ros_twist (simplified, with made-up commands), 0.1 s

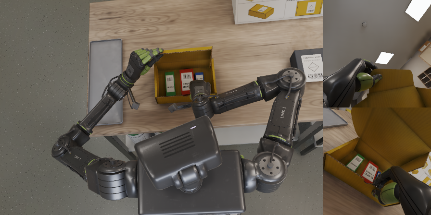R 386 -37 923, 9 1 -100, 100 1 9, 0, tips 16 41 124, 25 52 124, 7 52 124, -10 43 56, -22 42 51. L 488 83 1099, 50 -87 -2, -4 0 -100, 0, tips 25 -60 120, 23 -80 125, 7 -55 129, -11 -43 56, -22 -42 51. Base. Camera -87 -12 2179, 32 8 -94, -4 -99 -10

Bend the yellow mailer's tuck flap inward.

right_twist: {linear: {x: 0.000, y: 0.000, z: 0.000}, angular: {x: 0.00, y: 0.00, z: 0.00}}
right_gripper: {position: 0.000}
right_thumb: {thumb_x: 0.000, thumb_y: 0.000, thumb_z: 0.000}
right_index: {index_x: 0.000, index_y: 0.000, index_z: 0.000}
right_middle: {middle_x: 0.000, middle_y: 0.000, middle_z: 0.000}
right_ring: {ring_x: 0.000, ring_y: 0.000, ring_z: 0.000}
right_little: {little_x: 0.000, little_y: 0.000, little_z: 0.000}
left_twist: {linear: {x: 0.003, y: -0.002, z: -0.016}, angular: {x: 0.00, y: 0.00, z: 0.00}}
left_gripper: {position: 0.000}
left_thumb: {thumb_x: 0.000, thumb_y: 0.000, thumb_z: 0.000}
left_index: {index_x: 0.000, index_y: 0.000, index_z: 0.000}
left_middle: {middle_x: 0.000, middle_y: 0.000, middle_z: 0.000}
left_ring: {ring_x: 0.000, ring_y: 0.000, ring_z: 0.000}
left_little: {little_x: 0.000, little_y: 0.000, little_z: 0.000}
cmd_vel: {linear: {x: 0.000, y: 0.000}, angular: {z: 0.00}}
